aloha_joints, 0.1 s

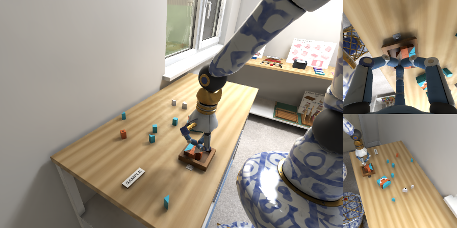R joints -51 19 -50 136 23 31 28, 380 19 82, 4 -5 -100, 71 -70 6, 7, tips 0 -12 133, 9 6 133, -10 6 133. Torso joints 510. Base. Camera 247 479 489, 40 -75 -52, -87 -50 5
[-0.896, 0.336, -0.876, 2.368, 0.401, 0.548, 0.493, 0.05, 0.000, -0.012, 0.133, 0.009, 0.006, 0.133, -0.010, 0.006, 0.133, 0.510, 0.000, 0.000, 0.000]

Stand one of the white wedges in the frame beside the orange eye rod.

[-0.900, 0.340, -0.877, 2.376, 0.403, 0.549, 0.510, 0.02, 0.000, -0.011, 0.132, 0.008, 0.004, 0.132, -0.008, 0.004, 0.132, 0.510, 0.000, 0.000, 0.000]
